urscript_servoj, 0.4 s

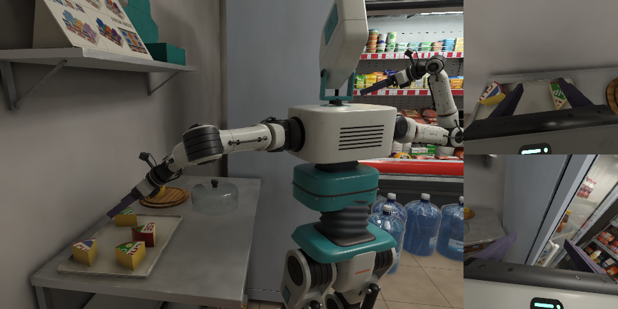R joints -11 76 95 127 -65 96 8, 296 -365 493, 88 32 -36, 40 -89 19, 128. L joints 80 123 -105 117 -155 55 94, 246 745 100, 30 73 -61, 93 -37 1, 96. Torso joints 393. Base. Camera -741 651 525, 92 -31 -25, -32 -95 -1
servoj([-0.1875, 1.3314, 1.6554, 2.2164, -1.1415, 1.6820, 0.1366]) # right
rq_move(0) # right
servoj([1.3904, 2.1499, -1.8318, 2.0492, -2.7129, 0.9535, 1.6480]) # left
rq_move(65) # left
set_torso([0.393])
set_base([0.000, 0.000, 0.0000])

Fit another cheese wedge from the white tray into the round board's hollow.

servoj([-0.1872, 1.3294, 1.6554, 2.2177, -1.1414, 1.6821, 0.1360]) # right
servoj([1.3864, 2.1439, -1.8401, 2.0031, -2.6684, 1.1491, 1.8013]) # left
set_base([0.000, 0.000, 0.0001])
